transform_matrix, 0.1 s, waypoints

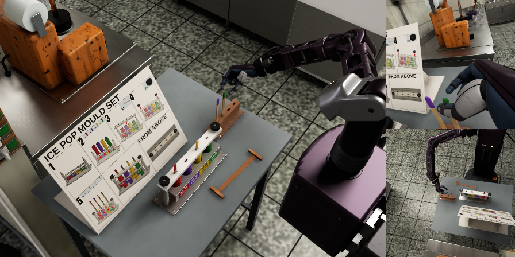R 535 -256 184, -3 82 -57, 100 4 0, 10, tips 13 23 105, 13 55 105, 6 37 62, -8 34 55, -18 33 50. Base. Camera -35 510 1220, 41 -44 -80, -72 -69 1
matrix: -0.020 0.999 -0.033 0.535 0.574 0.039 0.818 -0.256 0.819 -0.003 -0.574 0.184; gripper: 0.010; thumb: 0.013 0.023 0.105; index: 0.013 0.055 0.105; middle: 0.006 0.037 0.062; ring: -0.008 0.034 0.055; little: -0.018 0.033 0.050
base: 0.000 0.000 0.000

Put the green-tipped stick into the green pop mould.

matrix: -0.024 0.999 -0.037 0.537 0.572 0.044 0.819 -0.250 0.820 -0.001 -0.573 0.167; gripper: 0.000; thumb: 0.013 0.033 0.105; index: 0.014 0.047 0.105; middle: 0.005 0.037 0.061; little: -0.017 0.033 0.050
base: 0.000 0.000 0.001
